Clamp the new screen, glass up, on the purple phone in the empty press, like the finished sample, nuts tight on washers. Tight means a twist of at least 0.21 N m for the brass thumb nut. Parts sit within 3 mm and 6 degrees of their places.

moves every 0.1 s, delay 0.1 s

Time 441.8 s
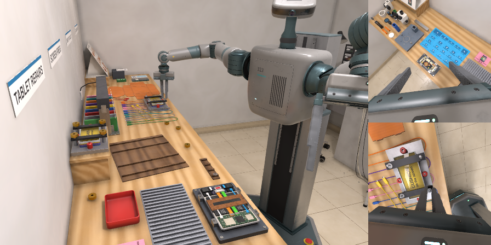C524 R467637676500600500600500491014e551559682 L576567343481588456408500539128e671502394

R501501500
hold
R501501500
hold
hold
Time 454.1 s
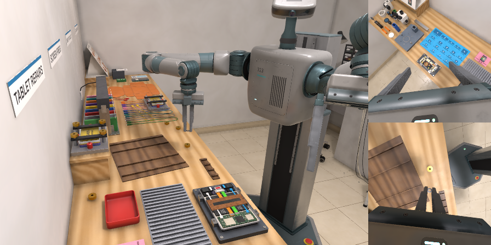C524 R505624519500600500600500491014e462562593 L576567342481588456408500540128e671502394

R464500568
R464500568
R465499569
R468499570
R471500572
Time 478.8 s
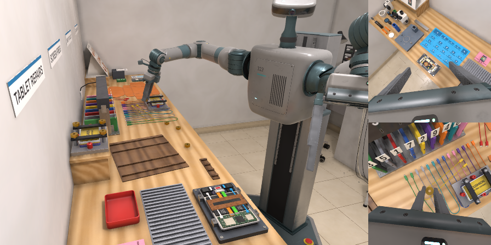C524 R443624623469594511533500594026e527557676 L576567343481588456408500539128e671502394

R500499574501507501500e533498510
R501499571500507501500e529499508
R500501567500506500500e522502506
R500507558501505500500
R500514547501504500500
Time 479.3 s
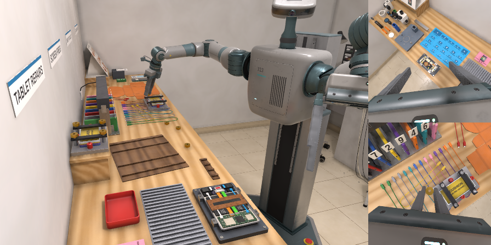C524 R442624654470594513542500591026e540556680 L576567343481588456408500540128e671502394

R501520533501503500500
R502522521
R502519511500502501500
R502515505
R501508502
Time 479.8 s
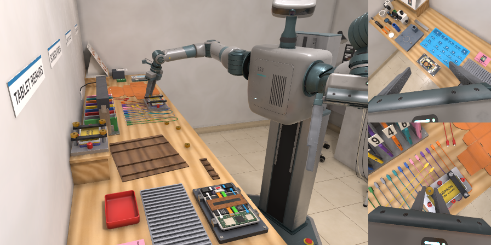C524 R442631668471594515545500589026e543557681 L576567343481588456408500539128e671502394

R501504501
R500501500500500500500
hold
hold
hold
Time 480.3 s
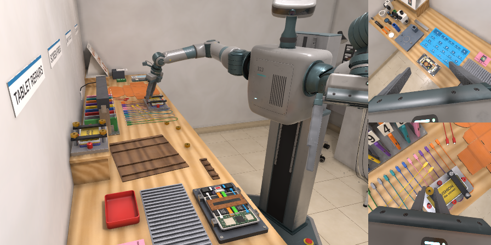C524 R442634668470594515546500589026e543557680 L576567343481588456408500539128e671502394

hold
R501501500
R501503499
R501505500
R501506500
R501507500
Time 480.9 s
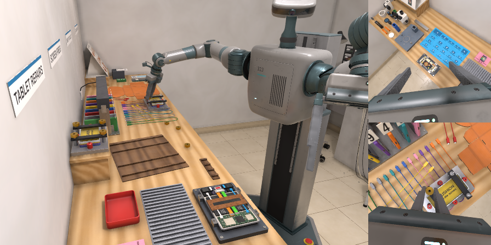C524 R442635668470594515546500589026e543557680 L576567343481588456408500539128e671502394

R501506500
R501504500
hold
hold
hold
R501501500500500500510
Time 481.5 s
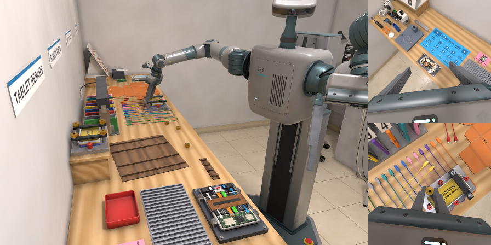C524 R442637668470594515546500589026e542557680 L576567343481588456408500539128e671502394

hold
hold
hold
R502499500499500499500e499504500
R502499500499500497500
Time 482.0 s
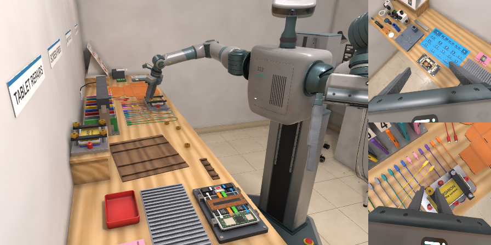C524 R442638668470594515546500589036e542557680 L576567343481588456408500539128e671502394

R501499500497500495500
R501499500496500492500
R501499500495500490500
R501499500494500489500
R501500500494500489500
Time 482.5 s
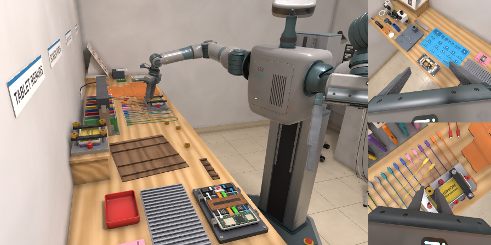C524 R442638668479597511546500589036e539558679 L576567343481588456408500539128e671502394

R501500499494500490500
R501499499495500491500
R501498499496500492500
R502498500496500493500
R501498500497500494500
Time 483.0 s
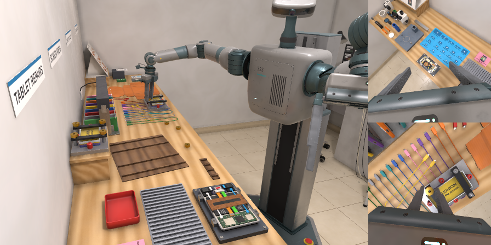C524 R442638668492600504546500589036e531558677 L576567343481588456408500539128e671502394

R501499500497500495500
R501499500498500495500
hold
R501499500499500497500
hold
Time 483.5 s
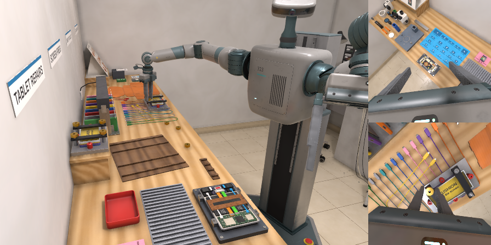C524 R442638668499600501546500589036e527558675 L576567343481588456408500539128e671502394

hold
hold
hold
R501499500500500500484
hold
hold
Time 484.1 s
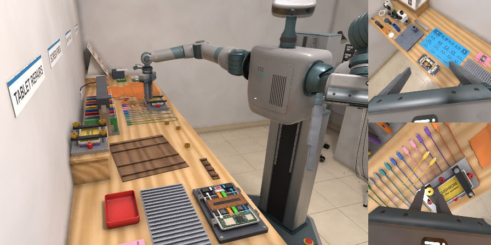C524 R442638668501600500546500589027e526558675 L576567343481588456408500539128e671502394

hold
R501499500500500501492
hold
hold
R501499500500500500500
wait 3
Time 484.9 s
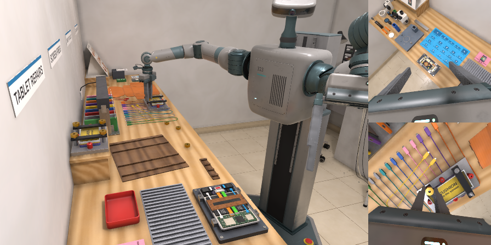C524 R442638668500600500546500589026e526558675 L576567343481588456408500539128e671502394

R501499500500512500500
R501499500500527500500e500502500
R501499500500546500500
R501499500500560500500
R501499500500569500500e499500500
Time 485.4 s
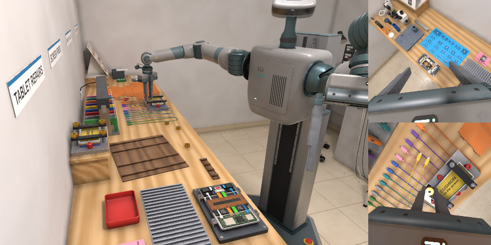C524 R442638668500600500565500576026e526558675 L576567343481588456408500539128e671502394

R501499500500573500500
R501499500500575500500e500501500
R501499500500576500500
R501499500500576500500
R500499500500576500500e499501500
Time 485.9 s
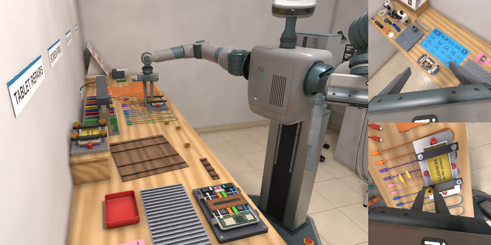C524 R443638668500600500598500479026e526558675 L576567343481588456408500539128e671502394

R500499500501576500500
R500499500501577500500
R500499500501577500500e500500500
R499499500500576501500
R499499500500576501500
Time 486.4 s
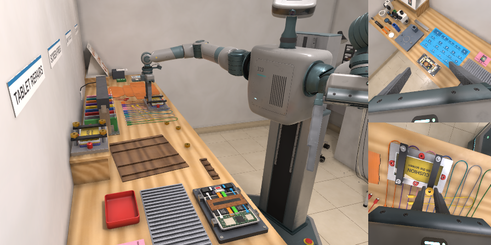C524 R443638668501600500531500405026e526557675 L576567343481588456408500539128e671502394

R499499500501576501500e500500500
R500499501501576501500
R500499501501576501500
R500499501501576500500e500500500
R500499501501576500500
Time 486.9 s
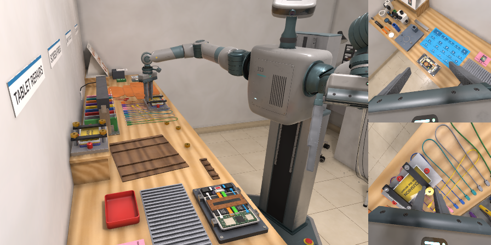C524 R443638668500600500435500424026e526557675 L576567343481588456408500539128e671502394

R500499501501576500500
R500499501501577500500e500501500
R500499501501577500500
R500499501501576500500
R500499501501576500500e500501500
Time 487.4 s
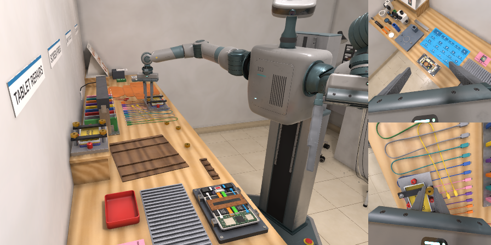C524 R442638668500600500400500508026e526557675 L576567343481588456408500539128e671502394

R500499501500574500500
R500499501500566500500
R501499501500554500510
R501499501500537500500
R501498500500521500500
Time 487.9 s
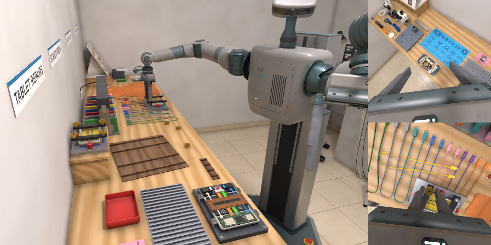C524 R442638668500600500453500588036e526557675 L576567343481588456408500539128e671502394

R501498500500510500500
hold
hold
hold
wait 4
R501499500500487500500
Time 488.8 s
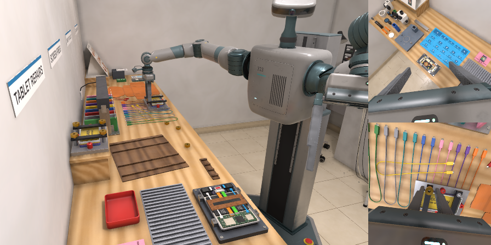C524 R442638668500600500465500594036e526556675 L576567343481588456408500539128e671502394

R501499500500473500500
R501499500500455500500e500502500
R501499500500441500500
R501499500500432500500
R501498500500428500500e499502500
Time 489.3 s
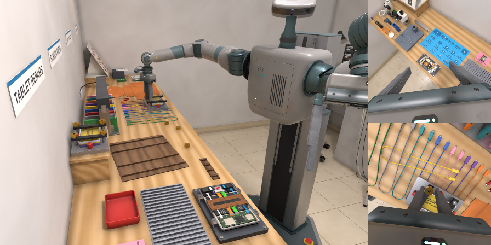C524 R442638668501600500431500573036e526556675 L576567343481588456408500539128e671502394

R501498499500426500500
R501499499500426500500e500503500
R501499499499426500500
R501499500499426500500
R501498500499425500500e501503501
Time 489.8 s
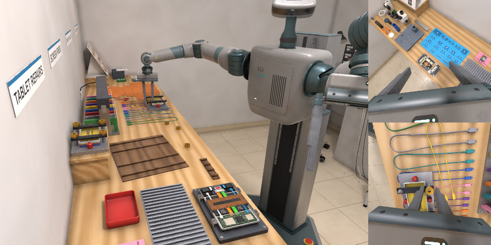C524 R442638668501600500402501482036e526557675 L576567343481588456408500539128e671502394

R501499500500425501500
R501499500500425501500
R501499500500425501500e499501500
R501499500500425500500
R501498500500426500500e498503500
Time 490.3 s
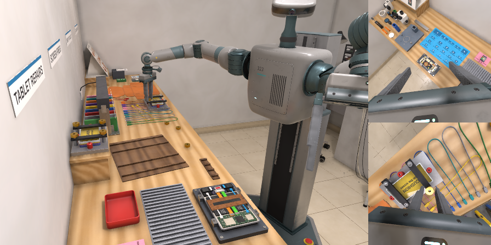C524 R442638668500600500454500411036e526557675 L576567343481588456408500539128e671502394

R501498500500426500500
R501499500500426500500
R501499500500425500500e499501500
R501499500500425500500
R501499500500425500500
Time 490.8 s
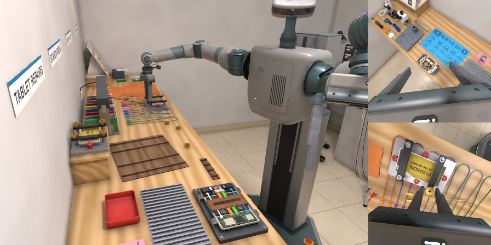C524 R442638668500600500560500420036e526557675 L576567343481588456408500539128e671502394

R501499500500425500500e500504501
R501499500500425500500
R501498500500426500500
R501498500500426500500
R501498499500426500500e498501500
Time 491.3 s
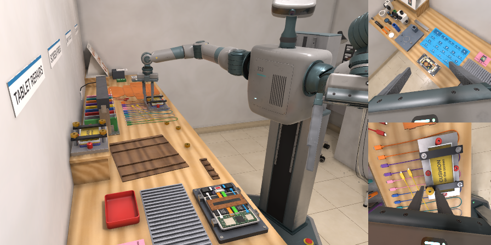C524 R442638668500600500600500509036e526558675 L576567343481588456408500539128e671502394

R501499500500425499500
R502499500500427499500
R501499500500435500500e499501500
R501499500500447500484
R501499500500464500500
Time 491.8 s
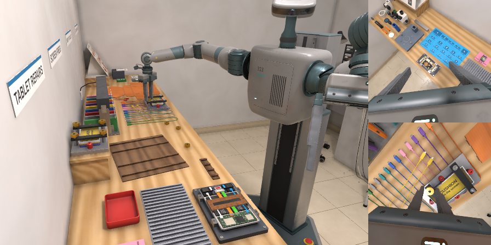C524 R442638668500600500548500588036e526558675 L576567343481588456408500539128e671502394

R501499499500479500500
hold
R501499500500496500492
hold
hold
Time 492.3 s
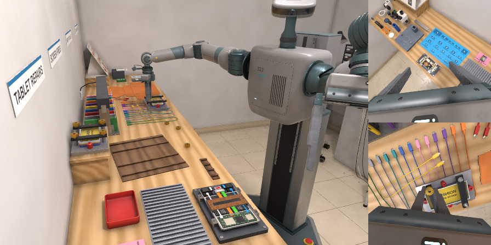C524 R442638668500600500517500599027e526558675 L576567343481588456408500539128e671502394

hold
R501499500500513500500
R501499500500527500500e499501500
R501499500500546500500
R501499499500559500500e500502500
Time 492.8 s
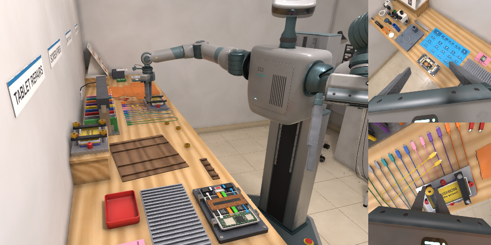C524 R442638668500600500527500596027e526558675 L576567343481588456408500539128e671502394

R501499499500568500500
R501499499500572500500
R501499499500574500500e500499500
R501499499500574500500
R501499499500574500500e499501500
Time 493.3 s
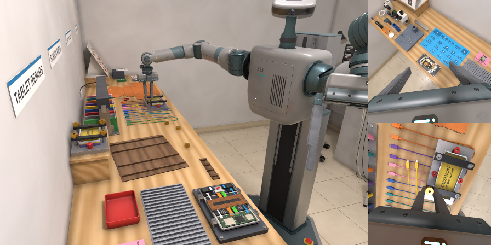C524 R442638668500600500595500531027e526558675 L576567343481588456408500540128e671502394

R501499499500575500500
R501499499500575500500e499501500
R500499499500575500500
R500499499500575500500
R500499499500575500500e499501500
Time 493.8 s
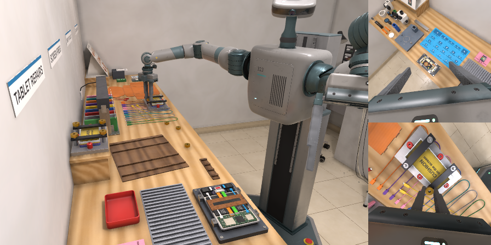C524 R443638668500600500583500444027e526558675 L576567343481588456408500539128e671502394

R500499499500574500500
R500499499500572500500
R500499500500559501500
R500499500500545501500e500502501
R500499500500534501500
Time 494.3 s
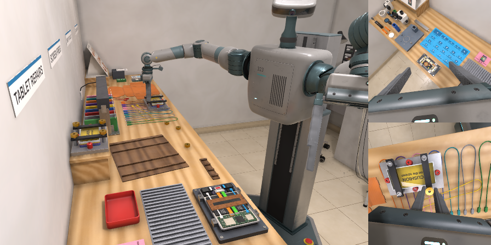C524 R443638668501600500494500400027e526557675 L576567343481588456408500539128e671502394

R500499500500528500500
R500499500500526500500
R500499500501527500500
R500499500501540500500
R500499500501554500500e500501500
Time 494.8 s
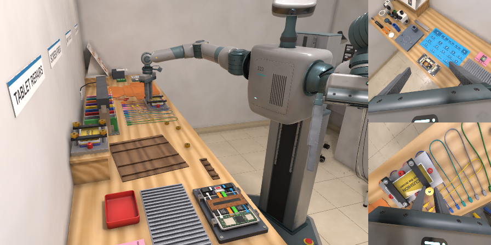C524 R443638668501600500459500409027e526557675 L576567343481588456408500539128e671502394

R500499500500566501500
R500499500501571501500
R500499500501574500500
R500499500500574500500e500501500
R500499500500575500500
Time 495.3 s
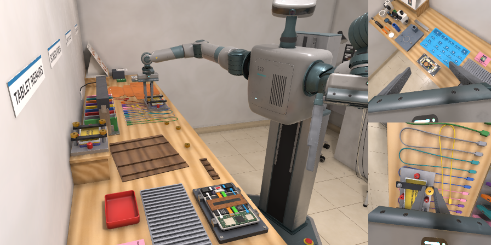C524 R443638668500600500402500479026e526557675 L576567343481588456408500539128e671502394

R500499500500575500500
R500499500500575500500e500501500
R501499500500573500500
R501499500500565500500
R501499500500553500510
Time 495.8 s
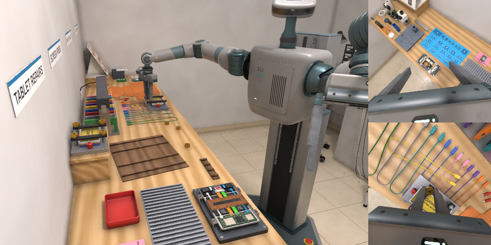C524 R442638668500600500430500572026e526557675 L576567343481588456408500539128e671502394

R501499500500536500500
R501499500500521500500
hold
hold
hold
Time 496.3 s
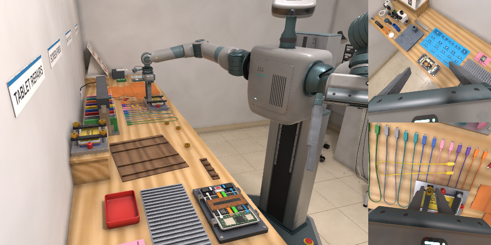C524 R442638668500600500464500593036e526556675 L576567343481588456408500539128e671502394

hold
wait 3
R501498500500487500500
R501498500500473500500e499503500
R501499500500455500500
R501499500500441500500
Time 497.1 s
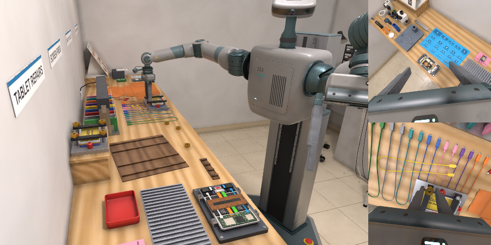C524 R442638668500600500450500587036e526556675 L576567343481588456408500539128e671502394

R501499500500432500500e500502500
R501498500500428500500
R501499500500426500500
R501499500500426500500e499502500
R501499500500426500500
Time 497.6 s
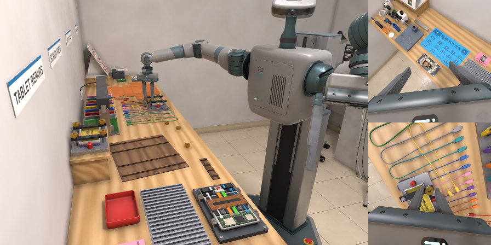C524 R442638668501600500401501512036e526557675 L576567343481588456408500539128e671502394

R501499500500426500500
R501498500499425500500e499501500
R501498499499425500500
R501498499499425500500e500502500
R501499500500425501500
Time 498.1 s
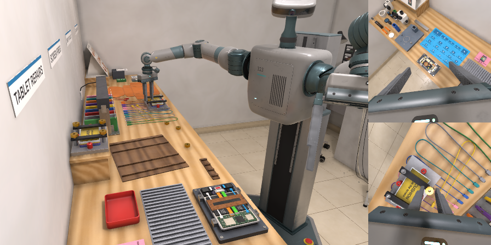C524 R442638668501600500430500429036e526557675 L576567343481588456408500539128e671502394

R501499500500425501500e501503501
R501499500500426500500
R501499500500426500500
R501499500500425500500e499502500
R501499500500425500500
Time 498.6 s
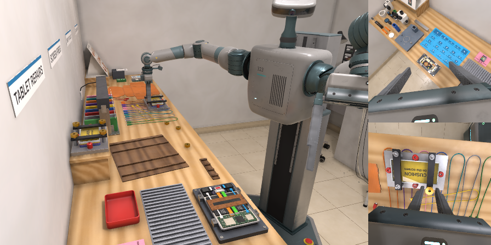C524 R442638668500600500523500403036e526557675 L576567343481588456408500539128e671502394

R501499500500425500500
R501499500500426500500e499501500
R501498500499426500500
R501498500499425500500e499502500
R501499500500425500500
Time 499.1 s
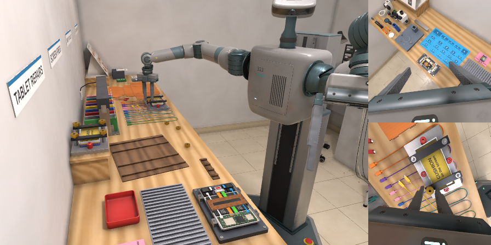C524 R442638668500600500598500478036e526558675 L576567343481588456408500539128e671502394

R501499500500425500500e500502500
R501499500500425500500
R501499500500426500500
R501499500500427500500e499501500
R501499500500436500500
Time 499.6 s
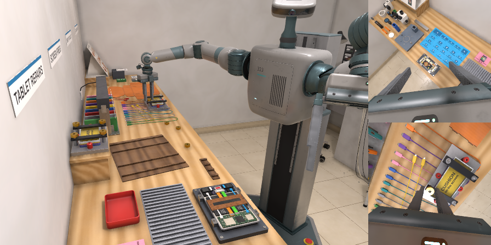C524 R442638668500600500570500571036e526558675 L576567343481588456408500539128e671502394

R501499500500447500484
R501498500500464500500
R501498500500479500500
hold
hold
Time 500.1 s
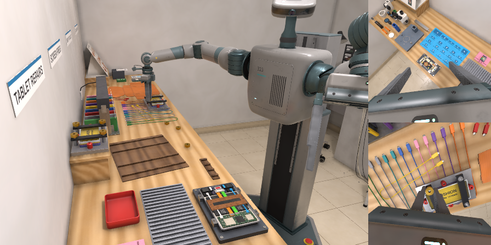C524 R442638668500600500519500598027e526558675 L576567343481588456408500539128e671502394

R501498500500499500491
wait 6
R501497499
hold
hold
R501497499500512500500e499502500
R501497499500527500500
R501497499500545500500
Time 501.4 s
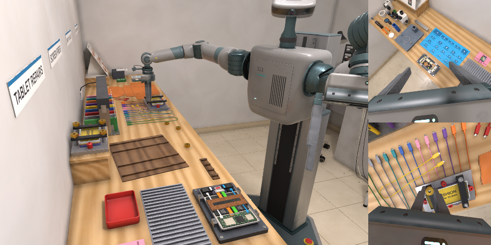C524 R442638668501600500519500598027e526558675 L576567343481588456408500539128e671502394

R501497499500559500500e500500500
R501497499500568500500
R501497499500572500500e499501500
R501497499500574500500
R501497499501574500500e500501500
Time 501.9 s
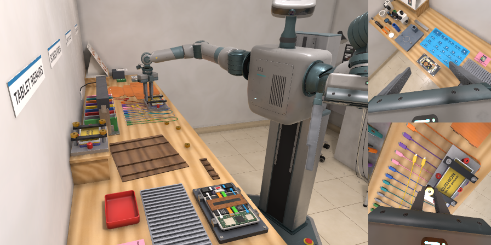C524 R442638668500600500581500558027e526558675 L576567343481588456408500539128e671502394

R501497499501575500500
R501497499500575500500
R501497499500575500500e499501500
R501497499500575500500
R501497499500574500500
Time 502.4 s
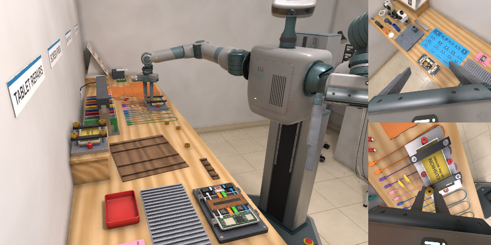C524 R443638668500600500592500462027e526557675 L576567343481588456408500539128e671502394

R500497499500574500500e499501500
R500497499500575500500
R500497499500575500500
R500497499501575501500e499500500
R500497499501575501500
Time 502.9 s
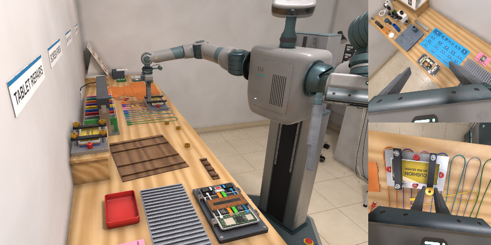C524 R443639668501600500516500401027e526557675 L576567343481588456408500539128e671502394

R500497499501575501500
R500497499500575500500e500500500
R500497499500574500500
R500497500501574500500
R500497500501575500500e500501500
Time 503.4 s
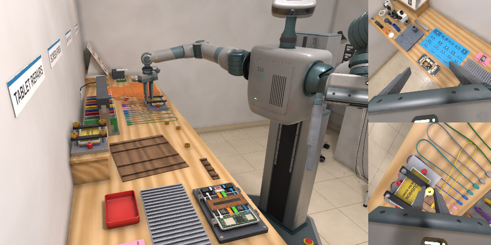C524 R443639668501600500425500434027e526557675 L576567343481588456408500539128e671502394

R500497500501575500500
R501497500501575500500
R501497500500575500500
R501498500500575500500e499500500
R501498500500573500500
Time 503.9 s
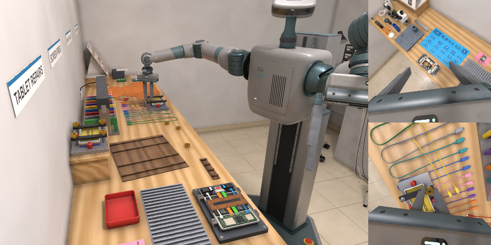C524 R442639668500600500402500520027e526557675 L576567343481588456408500539128e671502394

R501497500500564500500
R501497499500553500510
R501497499500536500509
R501498499500521500500
hold
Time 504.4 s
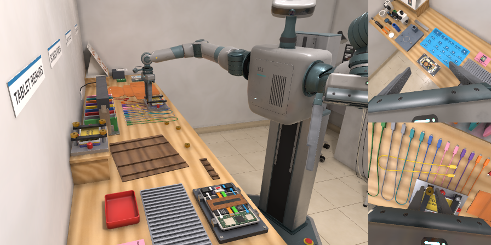C524 R442638667500600500457500590036e526556675 L576567343481588456408500539128e671502394

hold
R501499501
hold
hold
hold
